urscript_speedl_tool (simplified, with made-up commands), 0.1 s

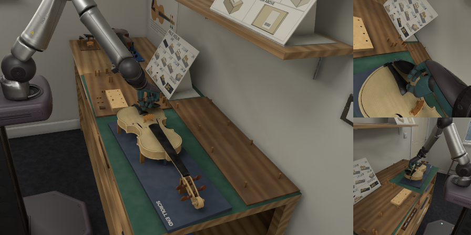R -79 636 1127, 1 100 0, 57 0 82, 13, tips 15 33 124, 24 61 125, 6 61 125, -10 40 66, -22 39 60. Base. Camera 775, 4 52 86, 100 -8 0

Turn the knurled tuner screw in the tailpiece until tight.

speedl(in_tool([0.000, 0.000, 0.000, 0.01, 0.01, -1.89]), a=5)
rq_move(220)
set_thumb([0.000, 0.000, 0.000])
set_index([0.000, 0.000, 0.000])
set_middle([0.000, 0.000, 0.000])
set_ring([0.000, 0.000, 0.000])
set_little([0.000, 0.000, 0.000])
set_base([0.000, 0.000, 0.00])
